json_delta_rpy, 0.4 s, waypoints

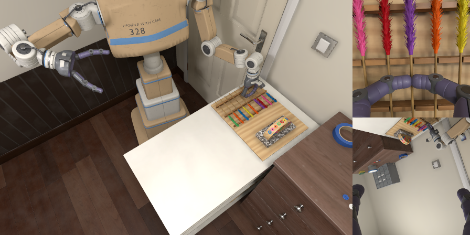R 404 -251 491, 28 88 -37, -85 41 33, 126, tips 0 -74 146, 0 74 147. L 414 444 38, 18 4 -98, 25 -97 0, 0, tips 0 8 129, 0 -6 130. Base. Camera 1042 -173 1062, -52 15 -84, 33 94 -4

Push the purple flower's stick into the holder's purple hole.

{"right": {"position": {"x": 0.0, "y": -0.1, "z": 0.0}, "rotation": {"roll": 0.0, "pitch": 0.1, "yaw": 0.0}, "index": {"index_x": 0.0, "index_y": -0.1, "index_z": 0.0}}, "left": {"position": {"x": 43.4, "y": 41.3, "z": 41.4}, "rotation": {"roll": -6.3, "pitch": -16.7, "yaw": 14.0}, "thumb": {"thumb_x": 0.0, "thumb_y": -5.1, "thumb_z": -2.0}, "index": {"index_x": 0.0, "index_y": 8.0, "index_z": -4.0}}, "base": {"forward": -0.2, "left": 0.0, "turn_left": 0.0}}
